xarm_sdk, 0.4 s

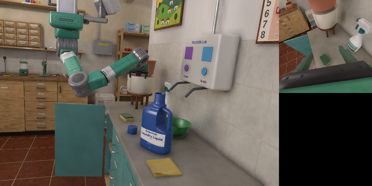R 434 -84 1157, 20 78 -59, 97 -25 0, 86. Base. Camera 78 -1353 1311, 28 94 -20, 96 -27 8
arm.set_servo_cartesian([434.2, -84.0, 1157.1, -180.0, -54.0, 75.7])
arm.set_gripper_position(664)
base.move(0.0, 0.0, 0.0)

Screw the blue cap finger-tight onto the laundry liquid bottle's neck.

arm.set_servo_cartesian([429.3, -115.2, 1126.3, -196.1, -42.3, 99.8])
base.move(0.0, 0.3, 0.0)
